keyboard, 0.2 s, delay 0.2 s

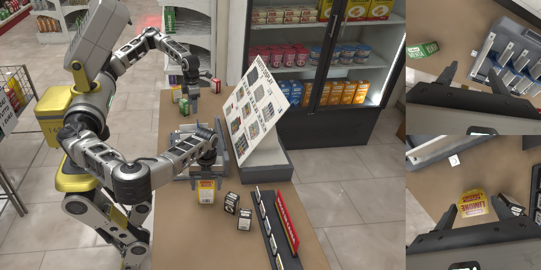R 5 765 705, 0 100 0, 100 0 0, 78. L -52 707 1136, 1 100 0, 26 0 -96, 70. Base. Camera 844, -1 61 79, 100 1 0

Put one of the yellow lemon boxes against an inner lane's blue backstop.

R> x28 L> a17 f5 w47 q6
